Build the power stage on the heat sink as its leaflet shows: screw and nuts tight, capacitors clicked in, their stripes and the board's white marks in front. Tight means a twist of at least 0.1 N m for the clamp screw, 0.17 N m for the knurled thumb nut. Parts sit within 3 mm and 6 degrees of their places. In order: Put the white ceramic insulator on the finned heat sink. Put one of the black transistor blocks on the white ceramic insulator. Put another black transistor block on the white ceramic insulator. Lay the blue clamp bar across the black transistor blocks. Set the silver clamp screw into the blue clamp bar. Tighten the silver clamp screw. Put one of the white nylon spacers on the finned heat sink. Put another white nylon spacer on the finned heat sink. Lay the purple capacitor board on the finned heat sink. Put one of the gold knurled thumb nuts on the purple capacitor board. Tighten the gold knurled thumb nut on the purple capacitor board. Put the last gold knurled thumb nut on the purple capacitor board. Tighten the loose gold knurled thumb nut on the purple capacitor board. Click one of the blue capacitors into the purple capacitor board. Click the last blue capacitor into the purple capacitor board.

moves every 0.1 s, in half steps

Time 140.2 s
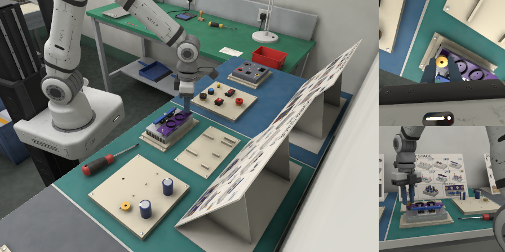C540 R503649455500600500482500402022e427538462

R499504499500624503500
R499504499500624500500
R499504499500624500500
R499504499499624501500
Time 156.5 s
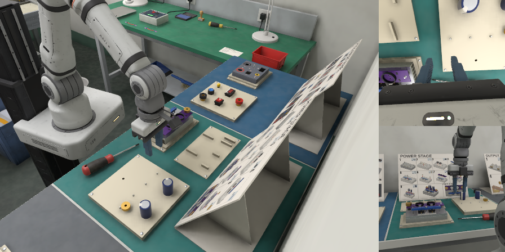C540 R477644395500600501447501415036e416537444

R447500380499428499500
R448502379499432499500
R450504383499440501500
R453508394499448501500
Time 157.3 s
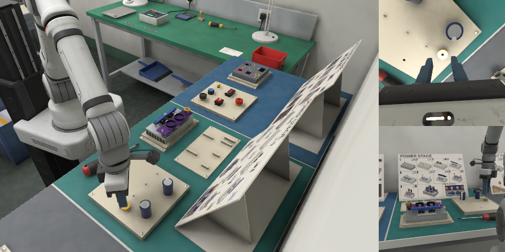C540 R462651359500600500513500401036e418544424

R500524500
hold
R500502500
hold
hold
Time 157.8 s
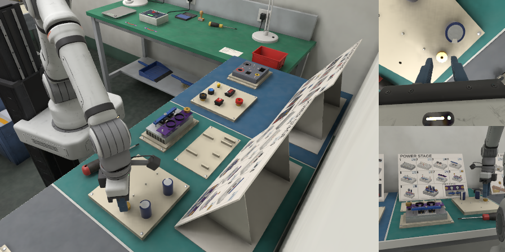C540 R462655359499600500513500401036e419545423

hold
R501508501
R503518500
R501524501
R500522500
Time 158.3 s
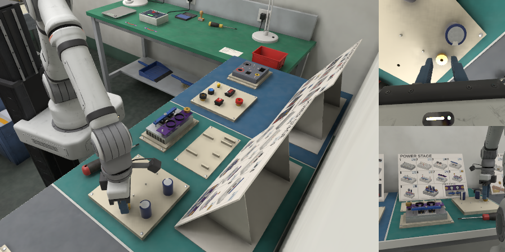C540 R462657359499600500513500401036e420546422

R500514500499502499500
hold
R500500500
hold
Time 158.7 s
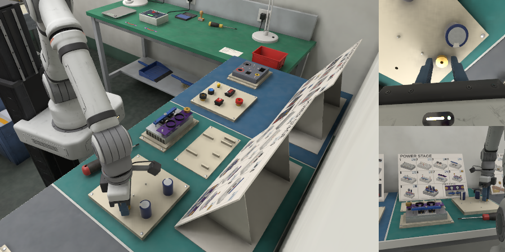C540 R462659359500600500512500401036e420546421

R500500500500500500481
hold
hold
hold
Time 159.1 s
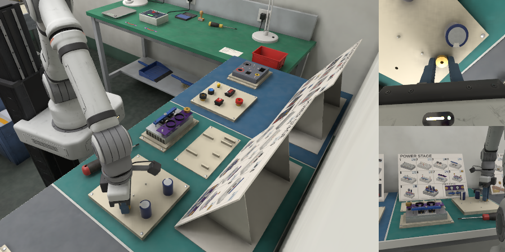C540 R462659359500600500512500401024e420546421

hold
hold
hold
R500500500500500500504
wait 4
R500482500
R500462500500498500500
R501434507500494500500
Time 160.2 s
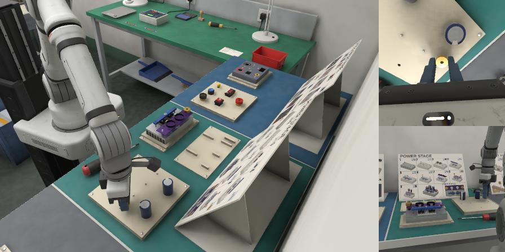C540 R462655359500600499513499401024e419545423

R504422516500486500500
R513432544500464500500
R523456571501442499500
R529480590503422500500
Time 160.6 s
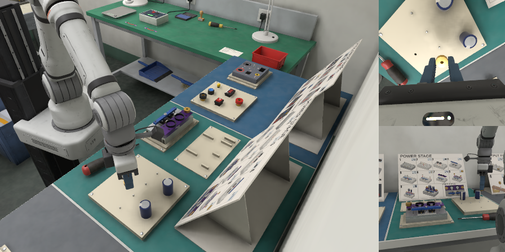C540 R465643369500600500540499409024e416540432

R529492596501410501500
R529498596500406500500
R529500593501406499500
R527500589501406499500
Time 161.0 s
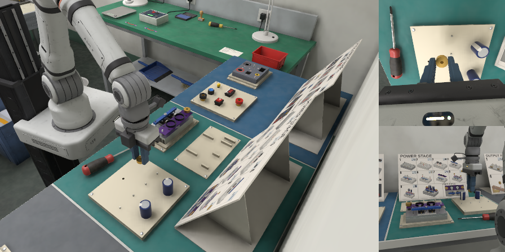C540 R471643388500600500588500452024e414537442

R524500586501406499500
R526498588501406499500
R527498589501406499500
R529498593500406500500
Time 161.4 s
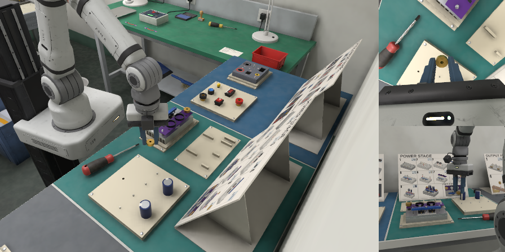C540 R476643406500600500599500515024e412535450

R529500596500408500500
R529500596501416499500
R526504588503430500500
R519510564503452500500
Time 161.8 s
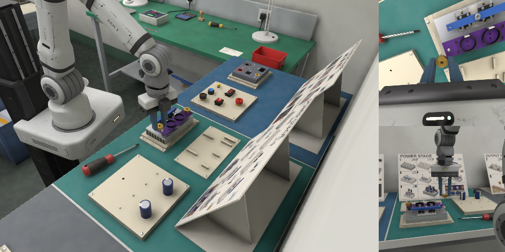C540 R481643424500600500576501565024e411533456

R512514540501472499500
R504512516501488499500
R501506504
hold
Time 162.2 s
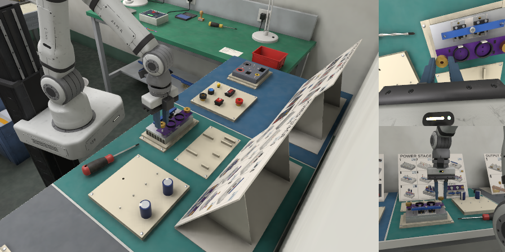C540 R482645428500600500570500571024e412534457

hold
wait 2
R501500499
R503502500499502501500
R503506500
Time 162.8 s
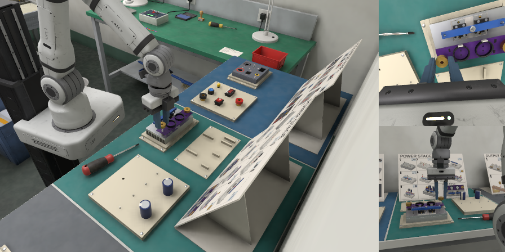C540 R482645427500600500571500570024e412534457

R500510500
R499512499
R499512499
R500512500
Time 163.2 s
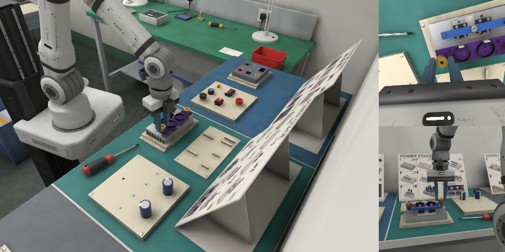C540 R482648427500600500571501570024e414534456

R500510500
hold
R500500500
hold
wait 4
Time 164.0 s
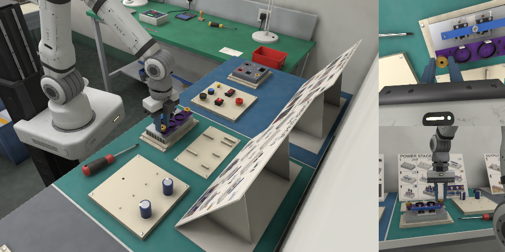C540 R482648427500600500571501570024e414534456

R501500501500546500500
R501500501500594500500
R501500501500620500500
R500500503500622500500
